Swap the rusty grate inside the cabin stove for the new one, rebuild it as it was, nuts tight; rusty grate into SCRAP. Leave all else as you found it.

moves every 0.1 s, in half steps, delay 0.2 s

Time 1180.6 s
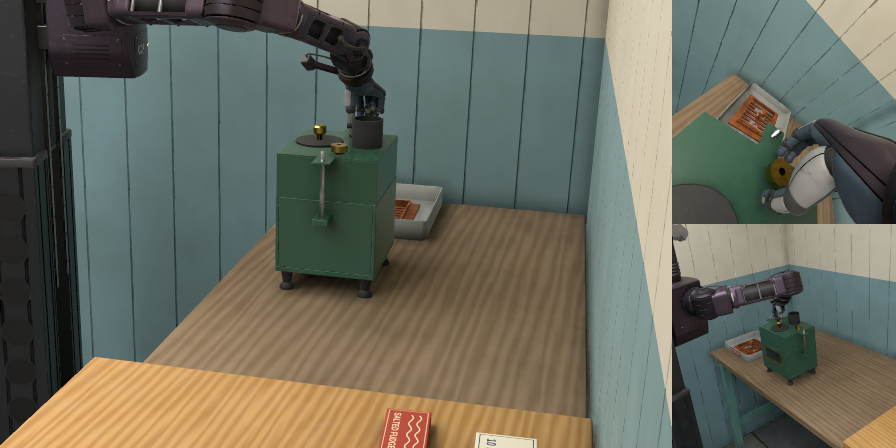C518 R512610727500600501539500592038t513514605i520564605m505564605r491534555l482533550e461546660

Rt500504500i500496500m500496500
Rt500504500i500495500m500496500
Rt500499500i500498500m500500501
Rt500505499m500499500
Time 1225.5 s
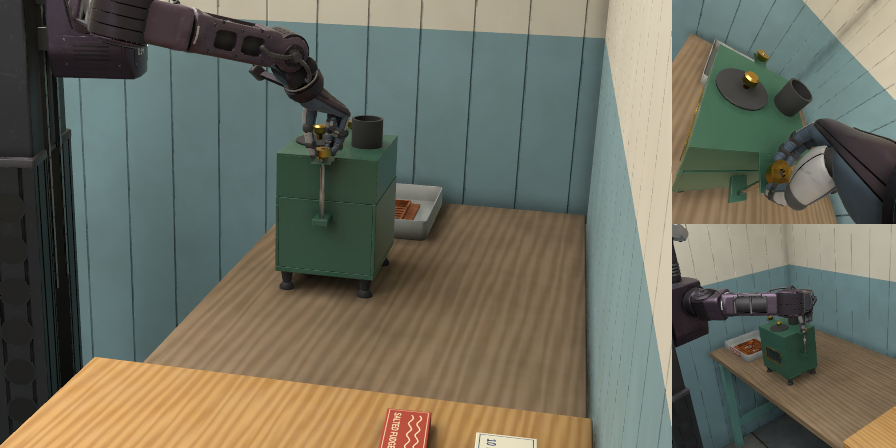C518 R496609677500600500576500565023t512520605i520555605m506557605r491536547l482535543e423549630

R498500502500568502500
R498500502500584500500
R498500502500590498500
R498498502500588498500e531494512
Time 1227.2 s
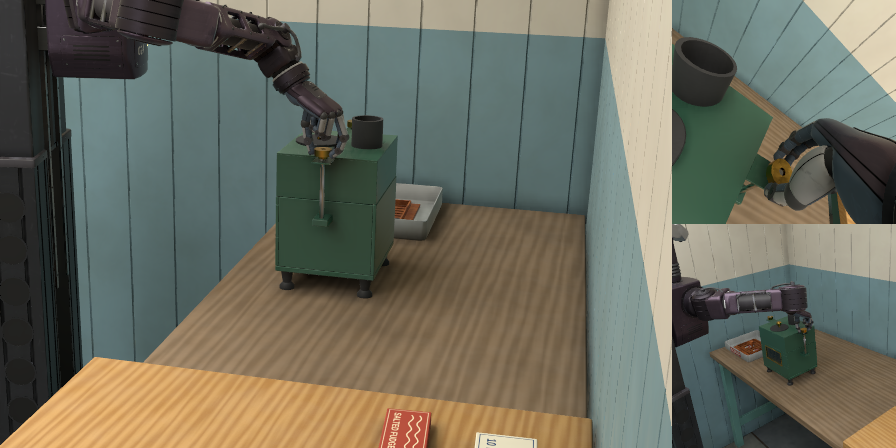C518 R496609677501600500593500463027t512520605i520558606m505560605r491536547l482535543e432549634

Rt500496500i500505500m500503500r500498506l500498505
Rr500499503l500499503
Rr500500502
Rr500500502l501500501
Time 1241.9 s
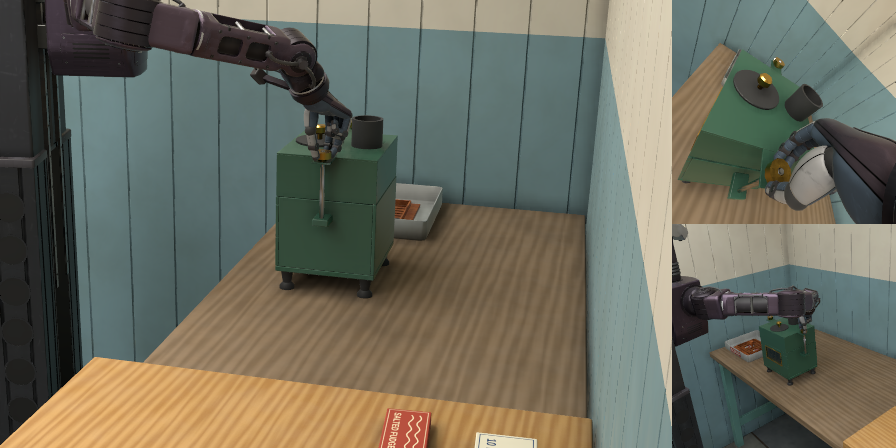C518 R496610676500600499569501573022t512522604i520556605m505556605r492534549l482533544e424550630

R498500502500594500500
R500498502500596498500
R500498502500590498500e541496519
R500498502500576500500t506528489i498486495m499485494r499501499l500501500
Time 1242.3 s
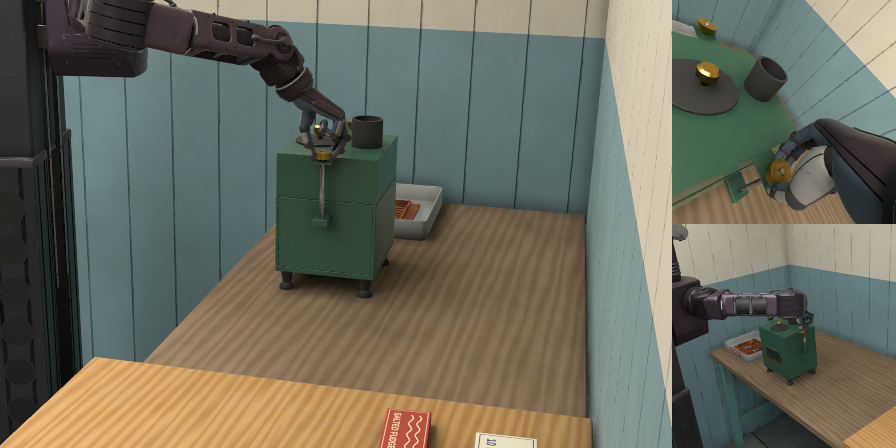C518 R496610677500600500598500519022t511522604i520556605m505557605r492535548l482534543e423550630

R500498502498554502500
R500498502498528502500
R498498502498510500500
hold
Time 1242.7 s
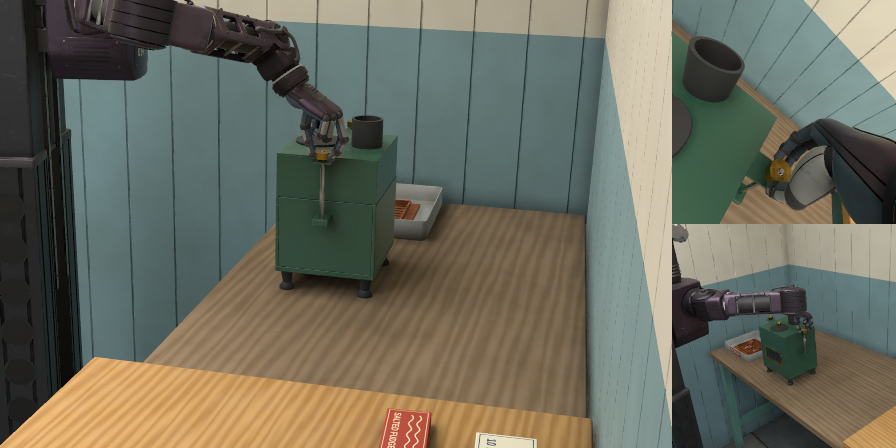C518 R496609677501600501596500471022t512522604i520556605m505557605r492535547l482535543e430550633

hold
Rt503523492i498489497m500489496
R498498502500498502500t501509498i499496499m500496499
R498498502500490502500t500499500i500501500m500501500
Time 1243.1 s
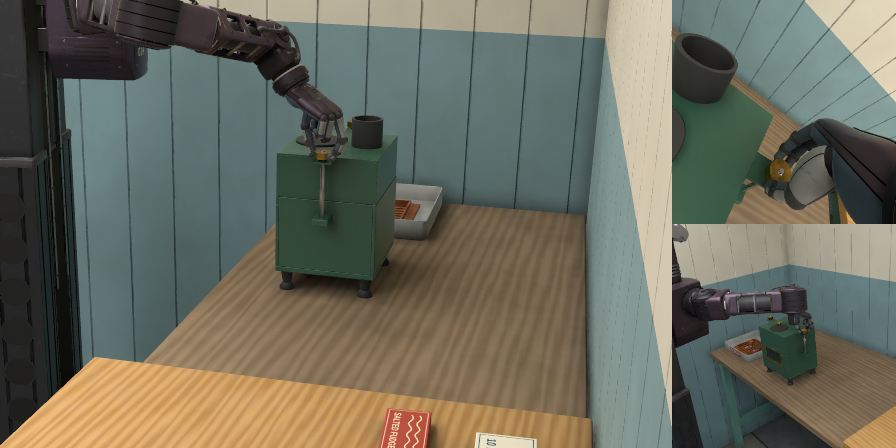C518 R496610677501600500593499464022t513522604i520556605m504556605r491536547l482535543e431550634

R498498502500476500500t500497500i500503500m500503500
R498500502500444500500t500496500i500504500m500504500
R498500502500416500500t500493500i500507500m501507500r500498502l500499501
R498500500500404500500t500495500i500504500r500498505l500498504
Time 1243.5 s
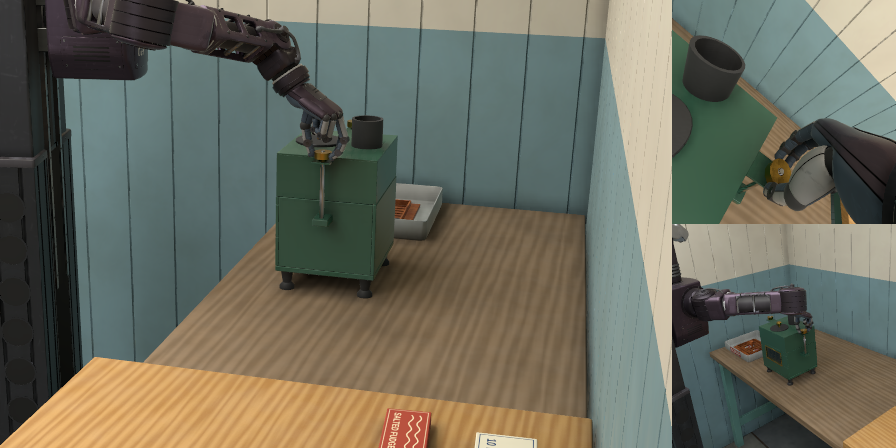C518 R496609677500600500597500475027t513519604i520559605m504559606r491536547l482535543e430550633

R498500500500404500500m501502500r500498505l500499503e471494490
R500500500500408500500t499500500r500500503l500500504
R502498502500410498500r500500502l501499503
R502500502500408498500r500500502l501499503
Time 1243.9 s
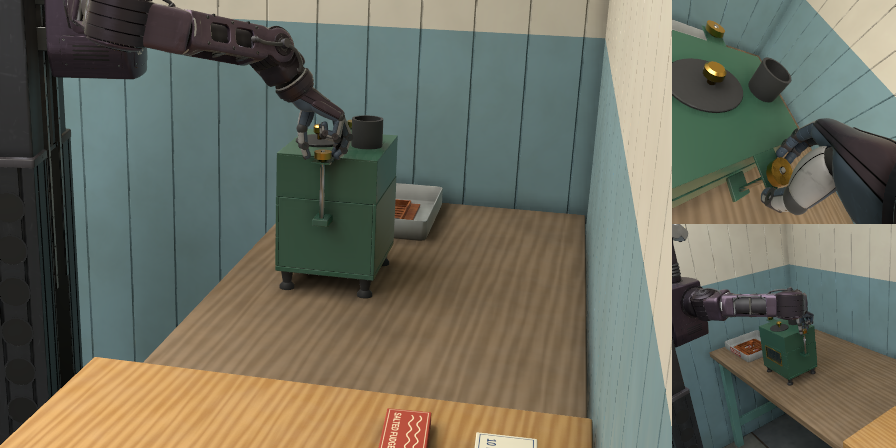C518 R495610677499600500595501531037t513514604i520564605m505565606r491533551l481534546e422550629

R500498502500406500500l501499502
R498498504500400500500t500508500i500492500m500491500r500500502
R498498506500396500500t500504499i500498499m500497499
R500498506502402500500t500501500i500499500m500498500l500500501e568506533
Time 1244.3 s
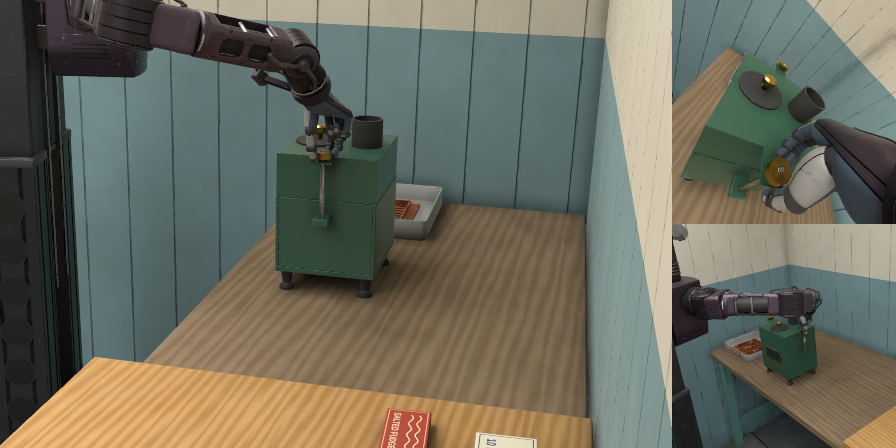C518 R496610676500600499551501586036t512515604i520563605m505563606r491533554l482533549e425550631

R500498504502428500500t500504500i500495500m500499499
R500498502500458500500t500499500i500496500m500499500
R496498502498480500500i500495500m501500500
Rt500506499m500498499
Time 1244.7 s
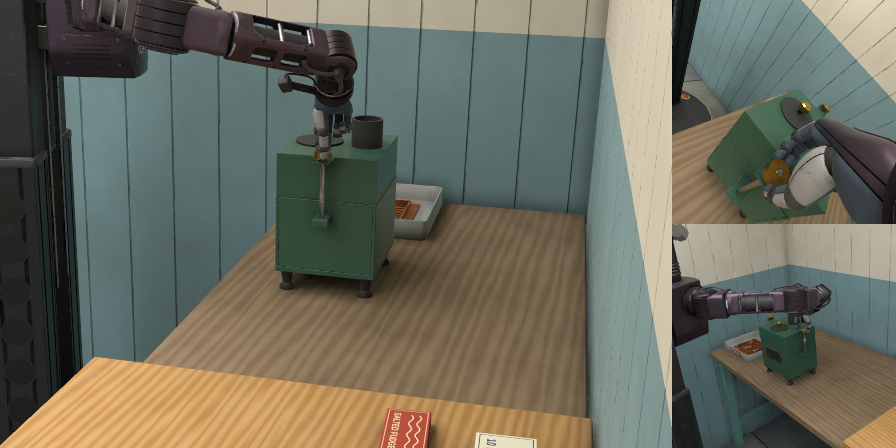C518 R496609677500600501495499600027t513519605i520558605m505559605r491533555l482533550e437552637

Rt501517496i499493498m500493498r500501498l500500498
Rt501517496i499493498r500500497l501500498
R500500502500502500500t501514497
R500500504500516500500t502517495i499491497m499493497r500500498l501501498
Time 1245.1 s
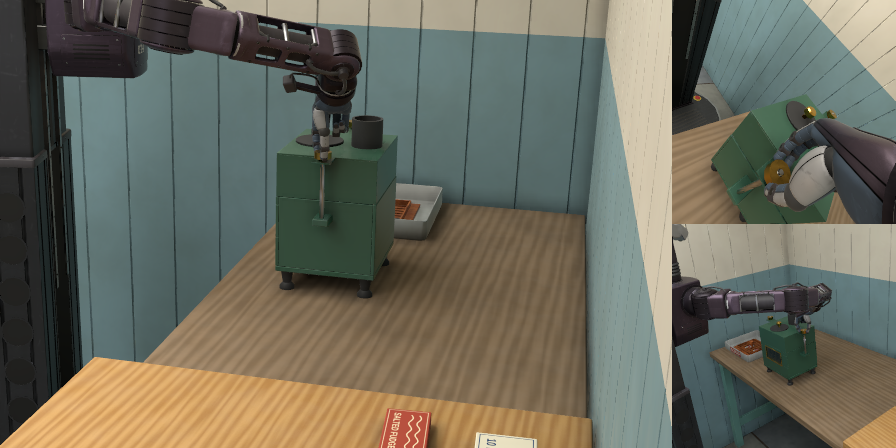C518 R496609676500600500489500599024t512521604i520556605m506557604r491534554l482533549e439552638

R500498502500538500500t502520494i499490497m499492497r500500498l501500498
R498498502500562500500t502522493i499489497m499492497r500500498l500500498
R498500502500582498500m500492497r500500498l500500498
R498500502500592498500t503523492i498488496m500490497r500500498l500500498
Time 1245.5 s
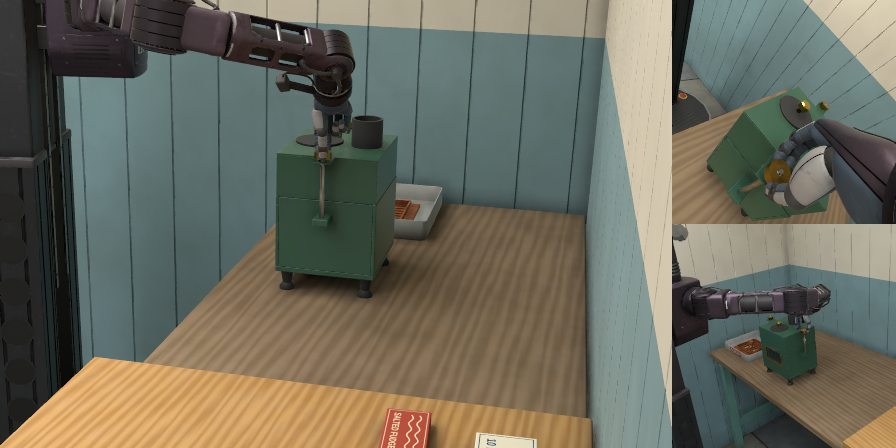C518 R496609676500600500507500600023t512521604i520556605m505556604r492534551l483533547e436552636

R498500502500594500500t503524492i497487496r500501498
R500500502500592502500t504526490i497486495m500488495r500501498l500501498
R500500502500588500500t505528490i497485495m500487495e473484492
R498500502500588500500i498485495r500501499
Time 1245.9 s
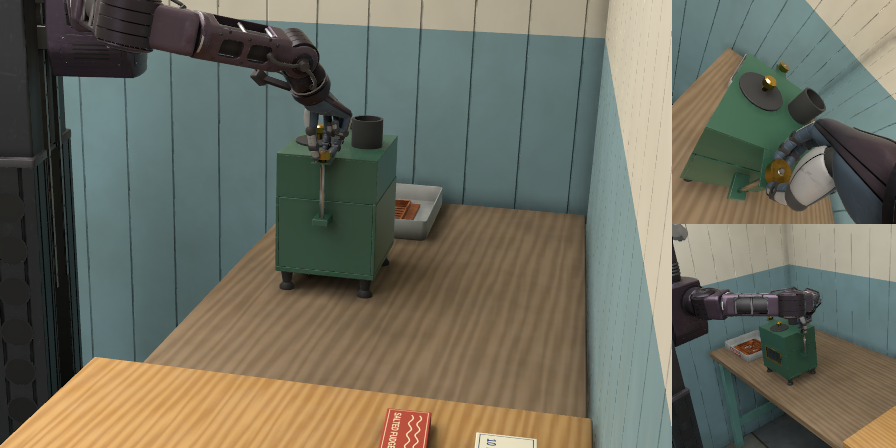C518 R496610677500600500564500577022t511522604i520556605m505557605r492534549l482533545e425551631

R498500502500590500500r500501499l500501499
R500500502500596500500
R500498502500598500500
R500498502500588498500
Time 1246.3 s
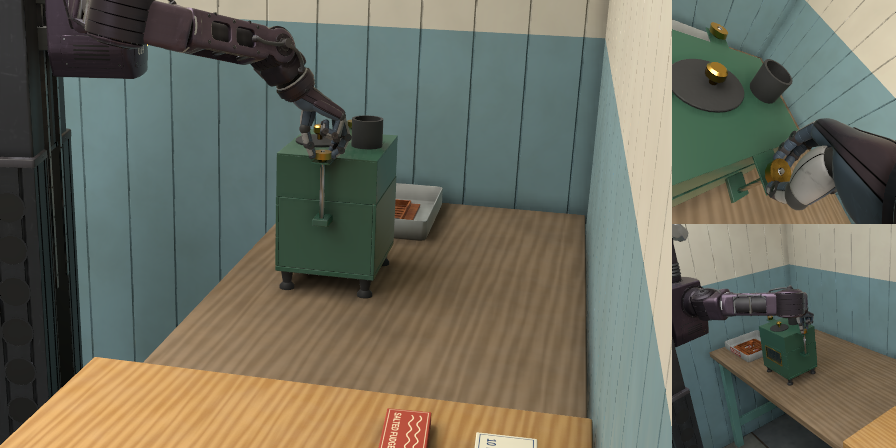C518 R496610677500600500597500526022t512523604i520556605m505557605r492535548l482534543e422549629

R500498502500574498500
R500498502498552500500
R500498502498526502500
hold
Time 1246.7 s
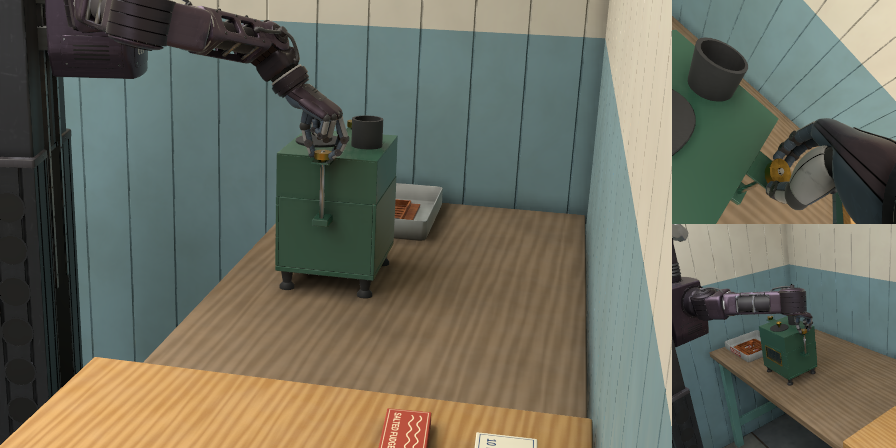C518 R496609677501600501595499470022t512522604i521556605m505557605r492535547l482535543e429550632

R498498500500502500500
hold
hold
hold
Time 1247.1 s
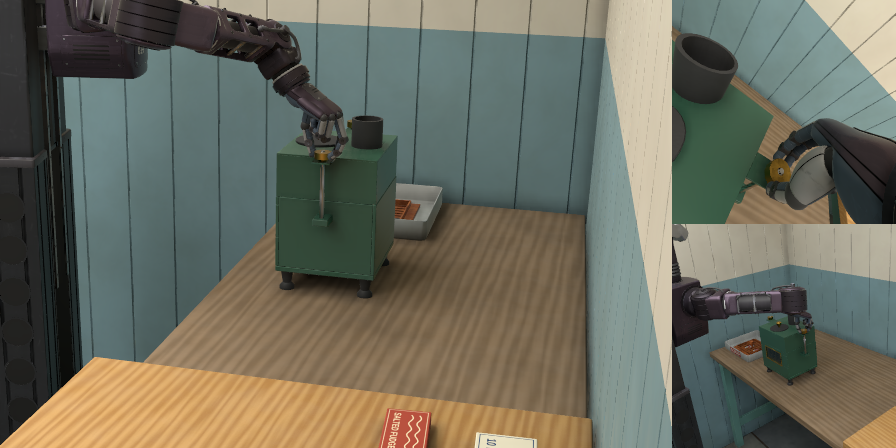C518 R496609677500600500593500463022t512522604i521556605m505557605r492535547l482535543e431550634

hold
hold
Rt506527489i497484494m499486494r500501499
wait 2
R498498502500514500500e511492507
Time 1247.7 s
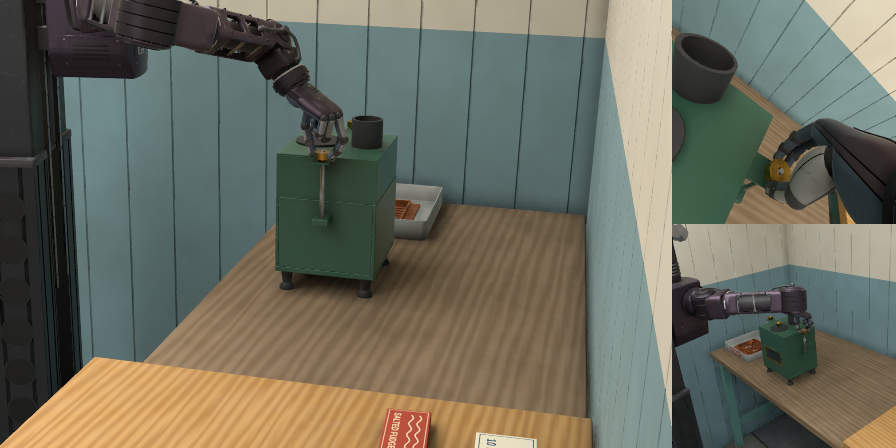C518 R496609677500600500593500463022t513522604i520556605m505557605r492536547l482535543e431550634

R498498502500526500500
R498498504500528500500e525480516
R498498502500524500500
R498496502500516500500e513484509
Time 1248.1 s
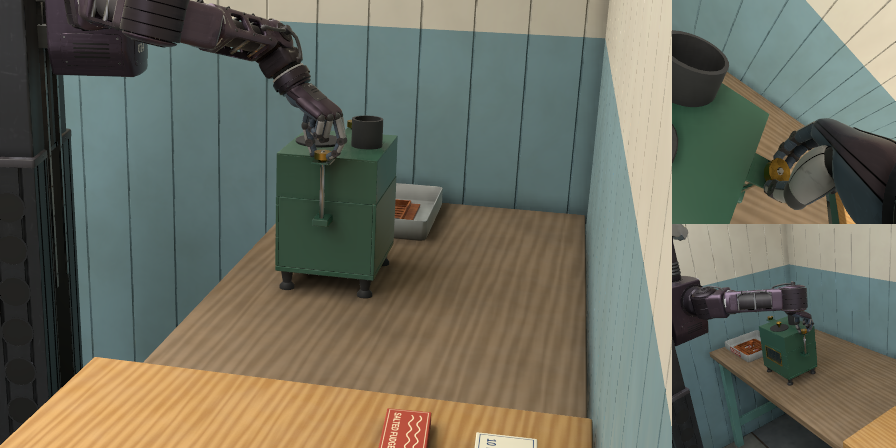C518 R496610676500600500588500453022t514522604i520556605m504556605r492536547l482535543e433549635

Rt503527489m500487495
hold
hold
hold
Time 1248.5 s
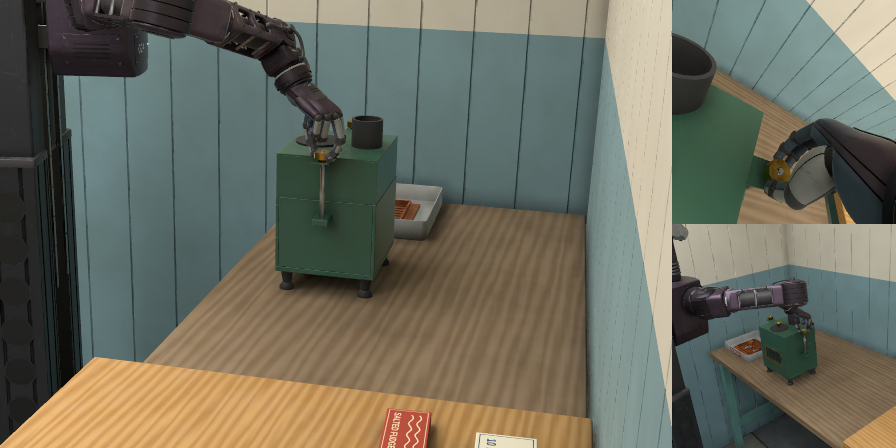C518 R496609677500600500584500445022t514522604i520556605m504556605r492536547l482535543e436546637

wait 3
R498496504
Rt502527489
hold
hold
R498496502500498500500t501514496i499492498m500493498
R498496502500496500500t501500500i500499500m500499500e496492500
R498496502500488500500t500498500i500502500m500502500e490490495
R498496504500474500500t500496500i500504500m500504500
R496498502500440500500t500494500i500507500m500507500r500499501l500500501
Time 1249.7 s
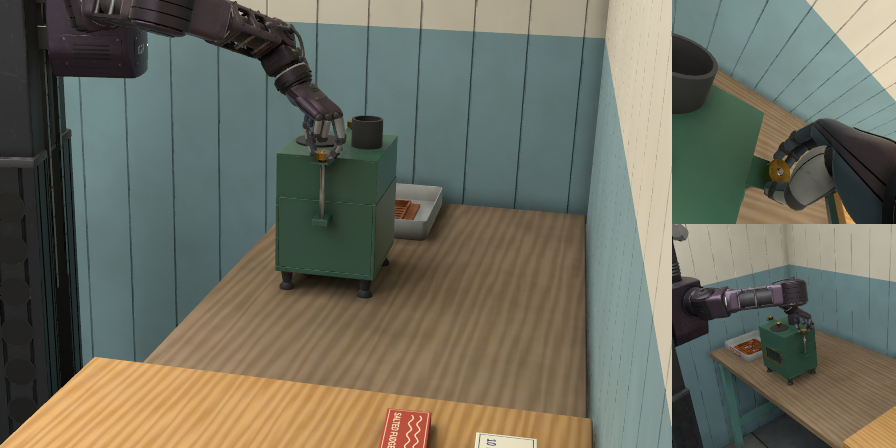C518 R496609676500600500585500447024t513520605i521557606m504557605r492536547l482535543e436546637

R496502502500408500500m501507500r500498505l500499504
R496500500500396500500t500497500i500503500m501503500r500499504l500499503
R498498500500398500500r500498504l501498503
R500498502500406500500m500499500r500499504l501499503
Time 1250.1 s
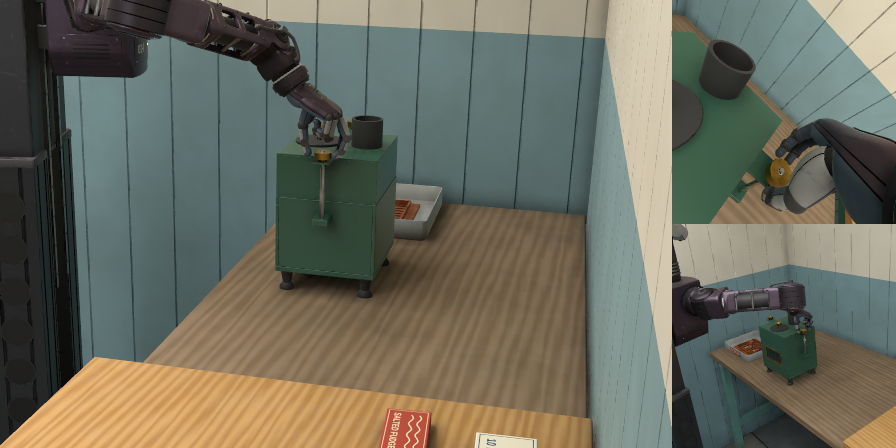C518 R495609677499600500600501491037t513515604i521564606m505565605r492534549l482534545e429546632

R502500502500414498500m500499500l501499503
R502498502500418498500r500501503l500500502
R502498500500416500500r500500501e512518503
R500498502500410500500r500500501l500500501e525534508
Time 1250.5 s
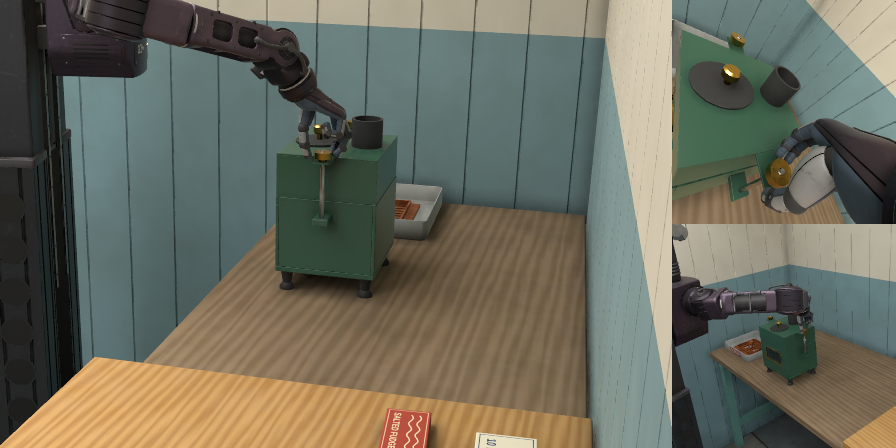C518 R496609677500600500585501552037t513515604i520564606m505564605r492533554l482532549e422547630

R498500504502404500500t500508500i499491500m500492500
R498498506502396500500t500504500i499497500m500498500
R500498506502398500500t499501500i500498500m500498500
R500498504500422498500t499504500i500498500m500499500
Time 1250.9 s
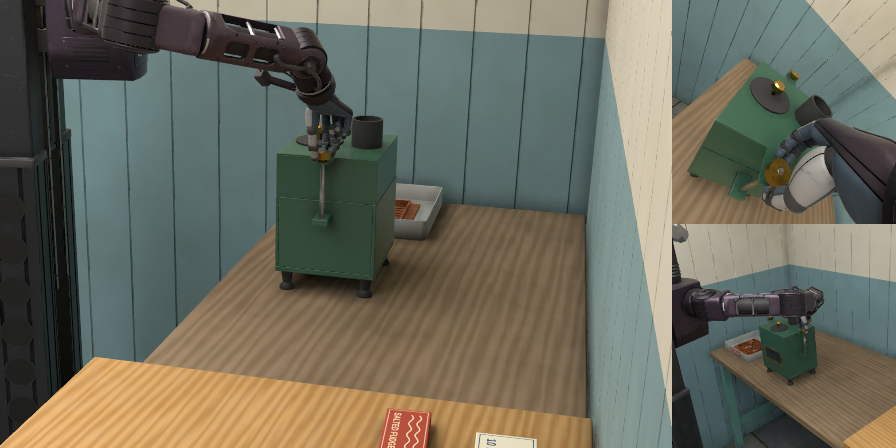C518 R496609676500600500538500592029t513518604i520560606m505560606r492534555l482532550e427551632

R500498504500452498500t500506499i500495499m500496499
Rt501518495i499490497m500491497r500500498l500501499
Rt502527490i498487496m500487495l501500498
Rt502528489i498487496r500500497l501500498
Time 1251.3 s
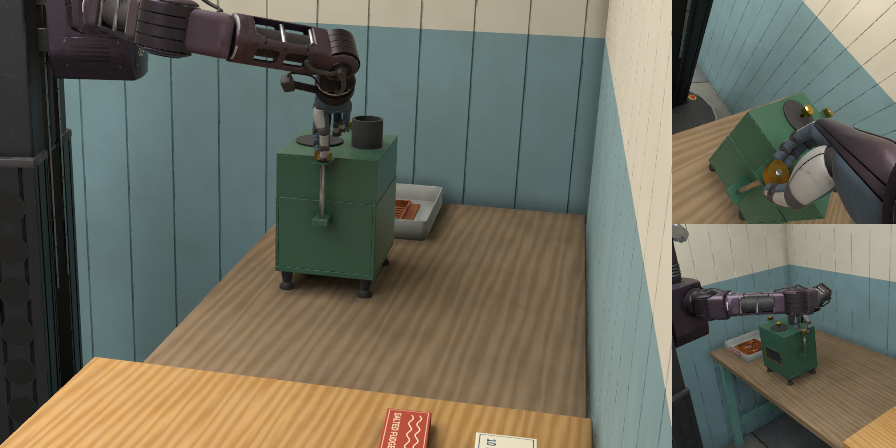C518 R496609677500600501491499600025t513520605i520557605m505558605r492534555l482532550e438553637

R498498504t502528489i498486496m499487495l501500498
Rr500500498l500500498
R498498504500514500500r500500498l500500498
R498498504500536500500r500500498l500500498
R498498504498562500500e456490473
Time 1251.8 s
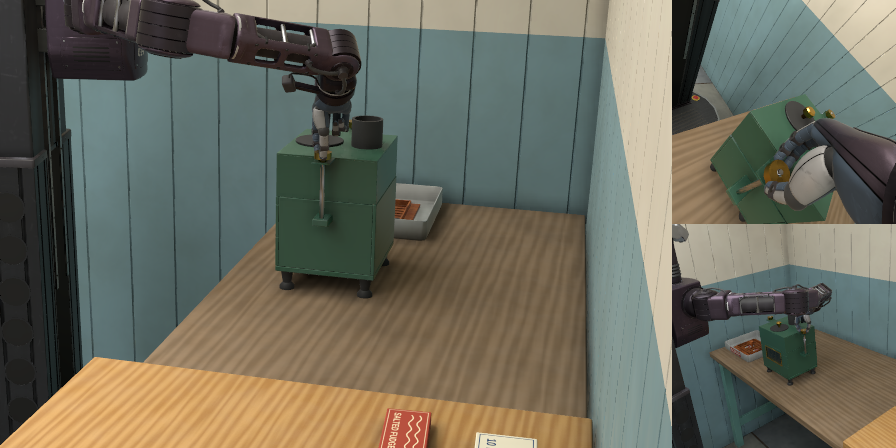C518 R496609676500600500490500600022t513521604i519555605m505556605r492534552l483533547e438554638

R500498502498584500500r500500498l500501498
R500498502500592500500t505523492i499490497m500490496
R500500502500596498500t506520494i499491498m500491497r499501498
R500500500500592500500t508522493i498490497m500490496l500501499
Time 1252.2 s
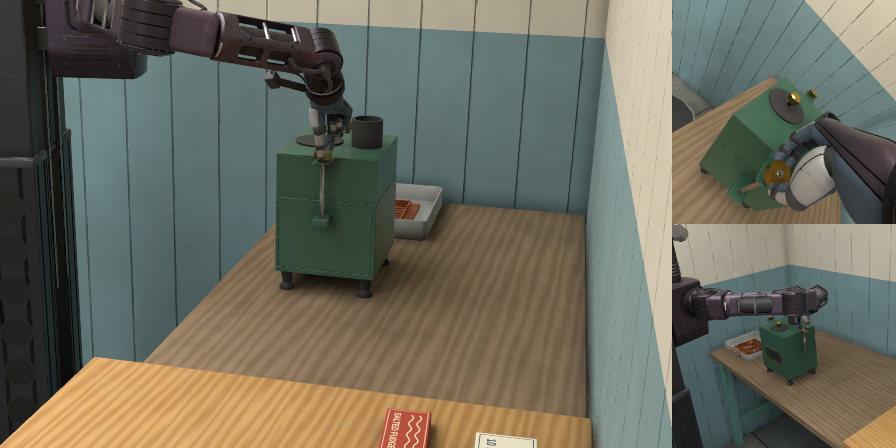C518 R496609677500600499528501596022t510522604i520555605m504556605r492533550l482533545e431552633

R500500502500590500500t509525491i497489496m500488495
R502500500500576500500t511528489i497487495m500485494r500501499e484494495
R500500500500480500500
Rt515527489i497488496r500501499
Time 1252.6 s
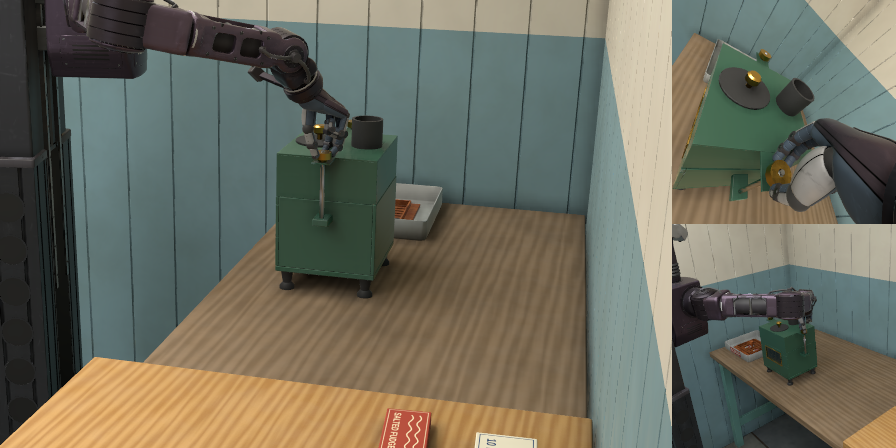C518 R495609677499600499579501561021t507523604i521554605m505558605r491534548l482534543e422551629

Rr500501499
hold
hold
R502502504500514500500t510527489i497485495
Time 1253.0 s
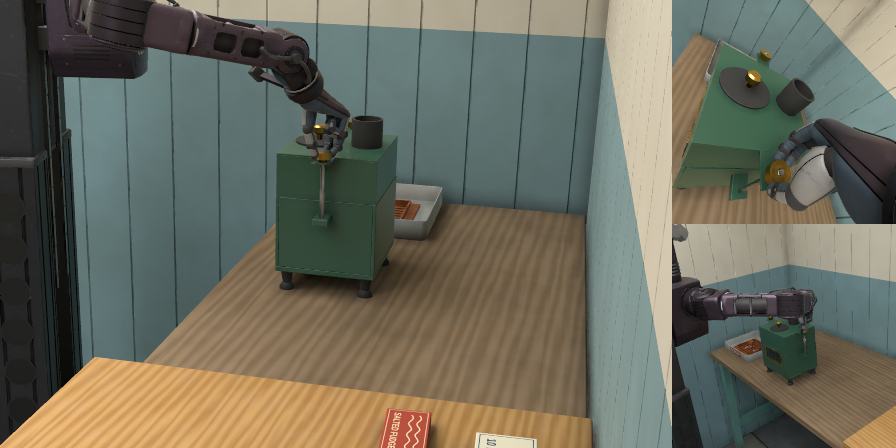C518 R496609677500600500573500568021t511523604i521555605m505557605r492535547l482535543e423550630

R502502502500528500500
R502502502500532500500
R502504502500526500500
R502502500500516500500
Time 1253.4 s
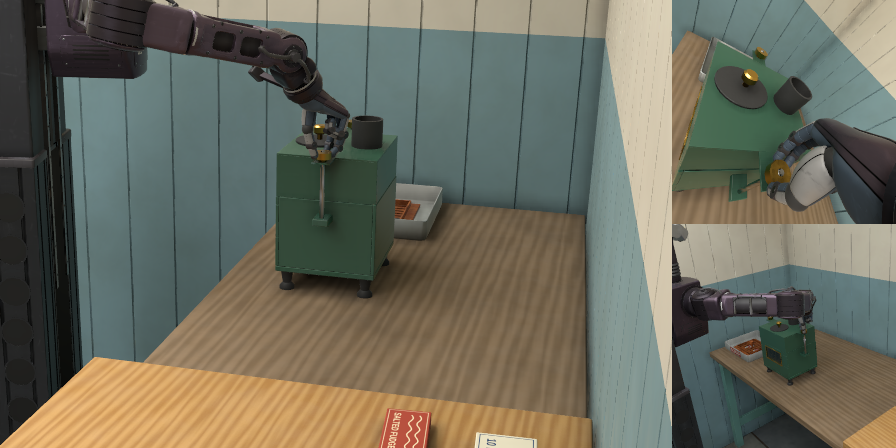C518 R496609677500600500578500562022t510522604i521555605m505557605r492536547l482535543e422550630

hold
Rt499522491i497490496m499485494
Rt493517492i498491496m499488495
R501502492
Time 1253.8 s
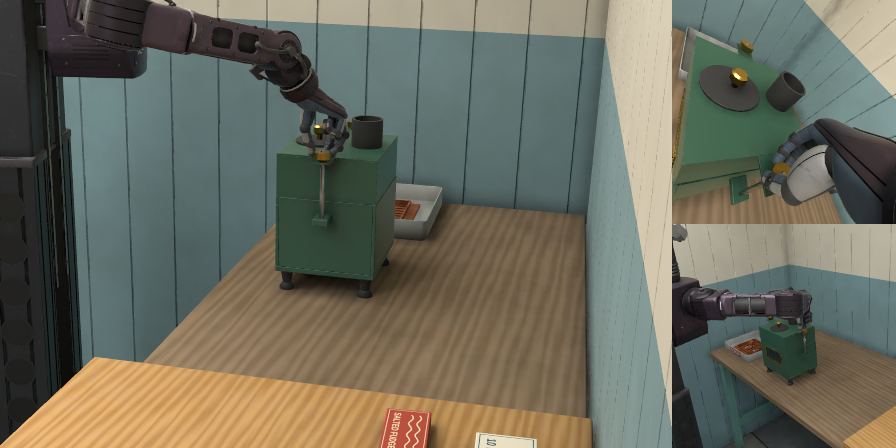C518 R496609678500600500585500553010t524531602i520551604m505556604r492536547l482535543e422550629

R501502492500510500500
R501502492500522500500
R501502490498528500500
R501500490498528500500t493513495i499490497m501485495
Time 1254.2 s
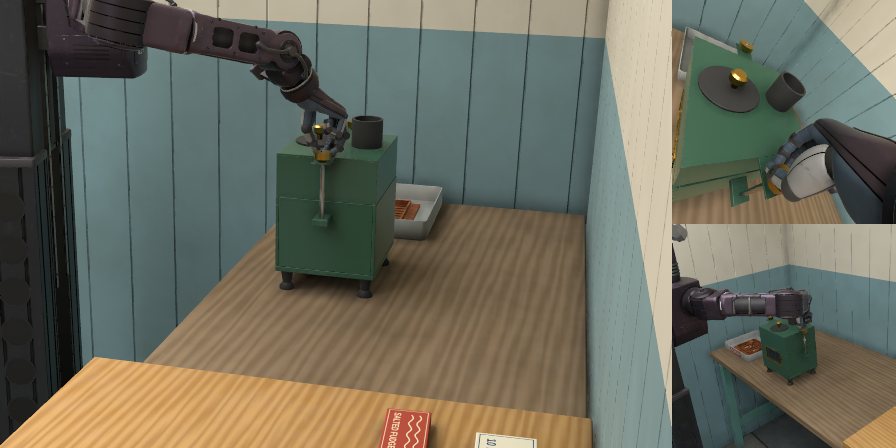C518 R496609678500600501586500551004t524536600i519549603m504555604r492536547l482535543e422550630

R501500488498522500500
Ri498490497
R499502488t492505499i498492498m499487496
Rt491500501i499494498m498489496r500501500l500501500
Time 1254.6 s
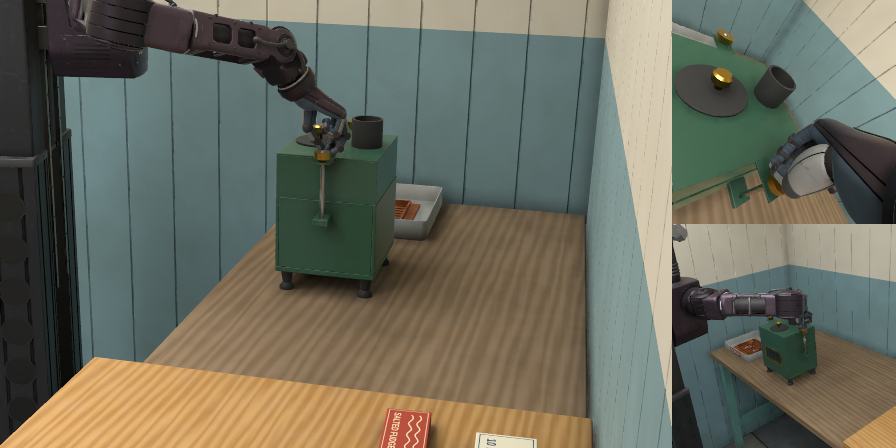C518 R496609678500600500593500536000t524542598i520548604m506554605r492536547l482535543e422551629

Rt490496502i499496499m499491497
R499502488t492494503i499497499m499492497
R497488488t492491504i499500500m500495498r500499501l500500501
R497476488t491485505i500505500m500500499r500499503l501499502
R497476488500492500500t490475505i501514501m500509500r500497506l501497505
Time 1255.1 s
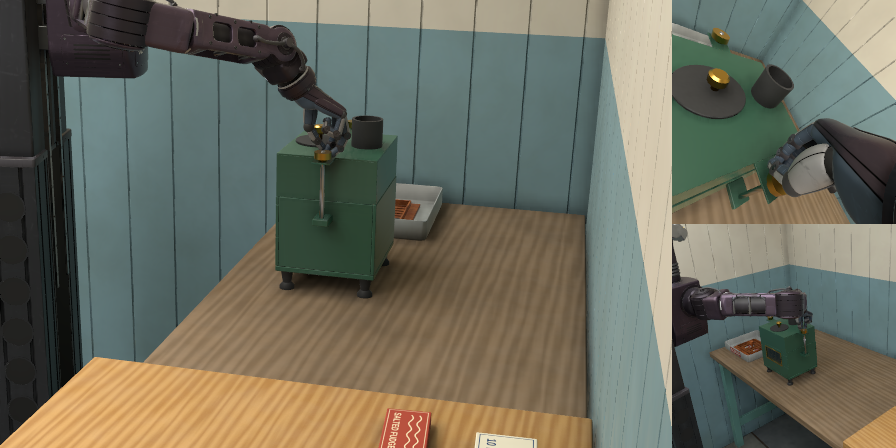C518 R496609679500600500594500535000t524541599i520548605m506554605r492536547l482536543e422551630

R497488492500480500500t489478503i501514500m500511500r500498507l501498505
R498496502500474500500t496487501i500510500m500508500l500499504
R501498508500472500500
R502498506500472500500l500500502
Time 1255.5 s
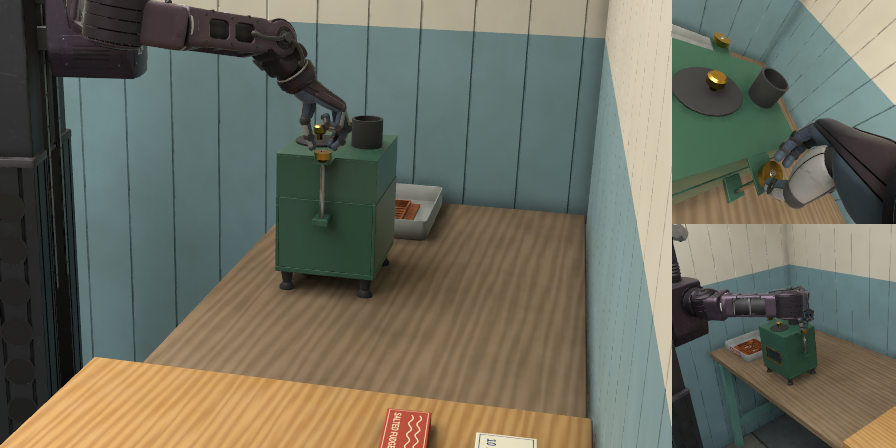C518 R496606676500600500592500540028t515520604i520560605m506561605r492533553l482533547e421550629

R500500502500472500500l500500501
R498500500500474500500
R498500502500474500500
R498498502500474500500
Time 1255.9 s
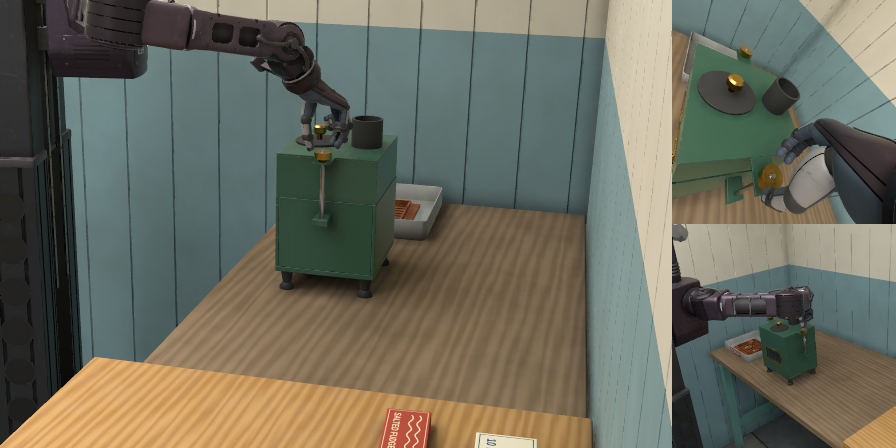C518 R496606677500600500582500557037t513515605i520564605m506564605r492533555l482533550e421550629

R500500502500474500500
R500508504500484500500
R500518502t500506500i500495500m500494500
R498520502t500503499i500497500m500498500
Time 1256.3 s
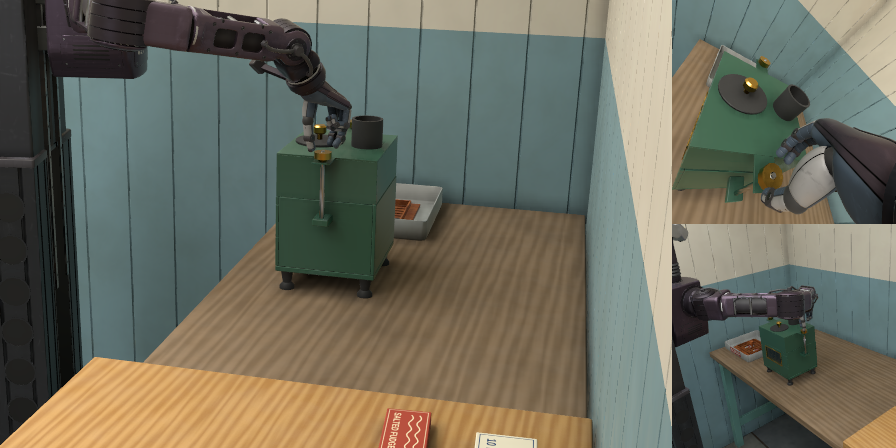C518 R496606677500600500570500571037t513515605i520564605m506564605r492533555l482533550e423550630

R498516502t500512498i500495500m499495499r500501499l500500499
Rt500504500i500496500m500495500r500500501l501500500
R500502502t500498500i500496500m500496500r500500501
Ri500496500m500501500l500500501
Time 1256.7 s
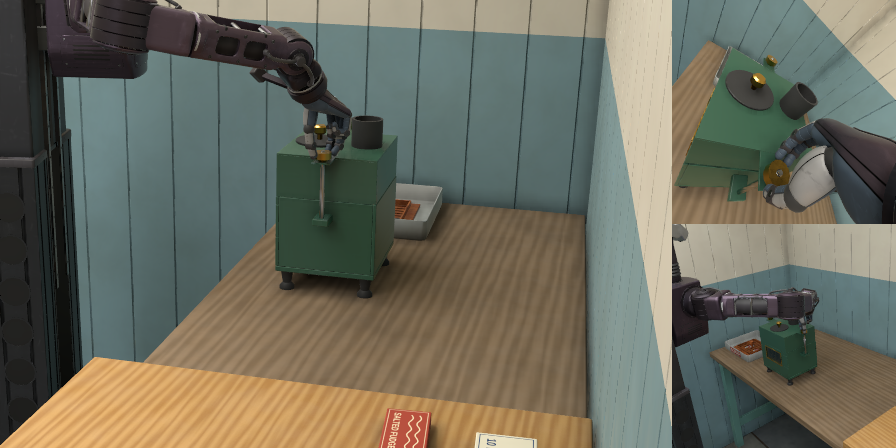C518 R496609677499600500568500573028t513519604i520560605m505560605r492534555l482533550e424552630

Rt501510498i500497499m500497499r500500499l500500499
Rt502522495i499492498m500491497r500500497l500500498
Rt502522494i499491497
Rt502519494r500500497l501500498
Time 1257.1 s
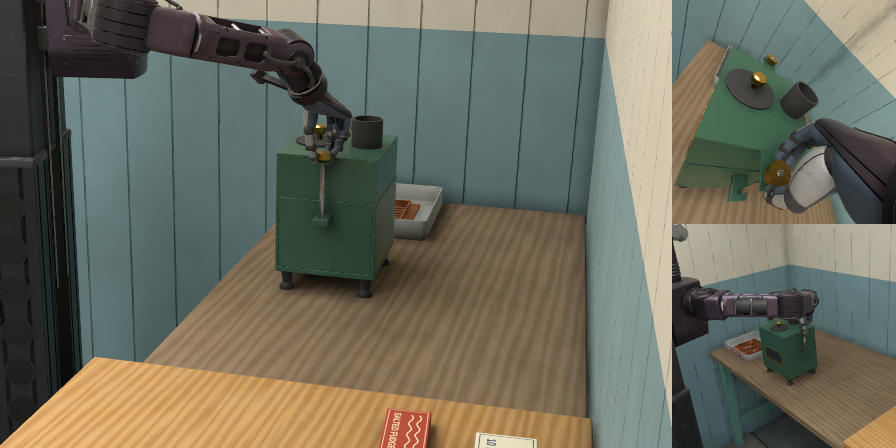C518 R496610677499600500568500573027t513518604i520556605m505558605r492534556l482533550e424552630

Rt502519494i498489497m499490496l501500498
Ri498490497r500500498
Rr500500498l500500498
hold
Rt502520494m500491497r500500498l500500498
hold
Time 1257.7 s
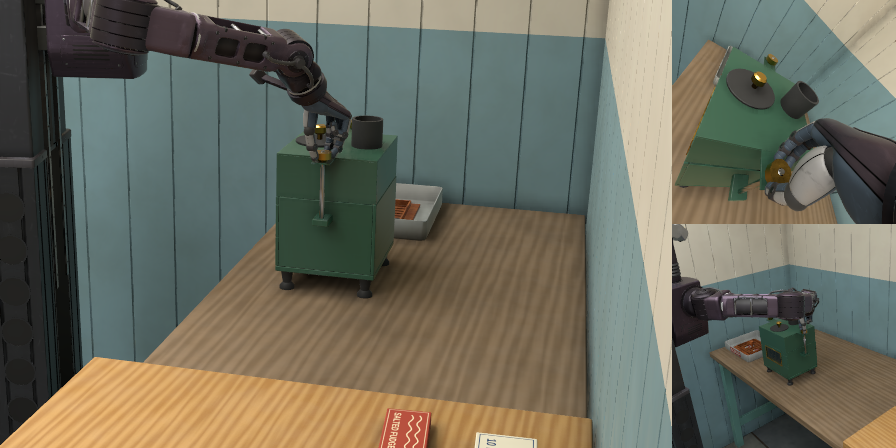C518 R496610677499600500568500573023t512521604i520556605m505556604r492533550l483533546e424552630

R502500502
Rr499501499l500501499
Rt502522493m500490496
R502502502t503524492i498488497m500489496
Rt503527490i498487496m500488495r500501499l500501499
Rt503528489i498486496m499487495
R502500502498514500500r500501499
R502500502498538500500r500501499
R502500502500556500500
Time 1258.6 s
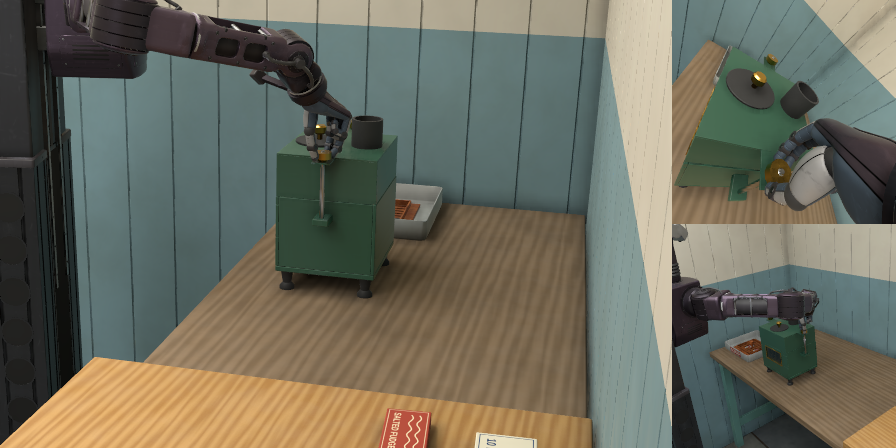C518 R496610677500600500568500573022t512521604i520555605m505556605r492535548l482535543e424552630

R502502502500556498500
R504500500500542498500t509529489r500501500
hold
R502500500t513529489i498488496
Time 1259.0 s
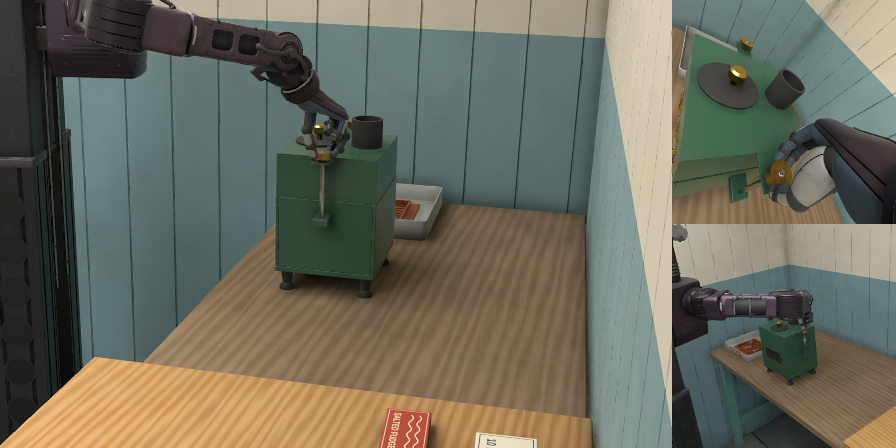C518 R496610677500600500587500549022t507521604i520554605m505556605r492535547l482535543e422551629

hold
hold
R500502504500514502500
R500502504500528502500t513529488i497487495
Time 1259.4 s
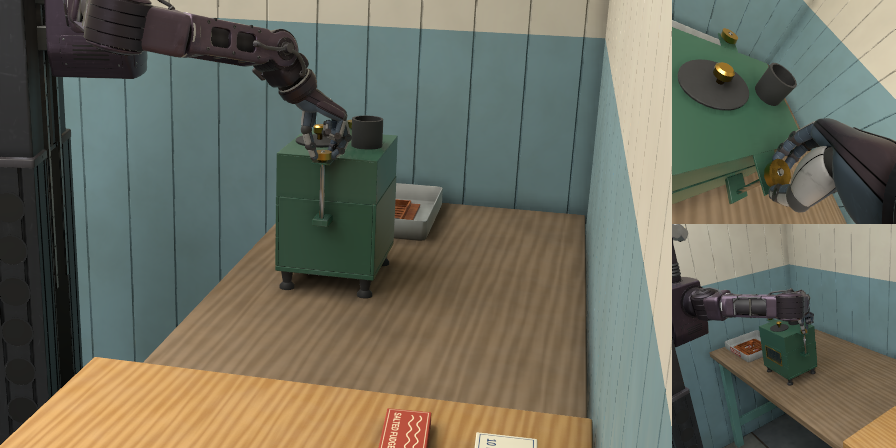C518 R496610677500600500591500542021t507521604i521554605m504555605r492536547l482535543e422551629

R502500502500532500500e502494504
R502500502500526500500
hold
R502500500498506500500
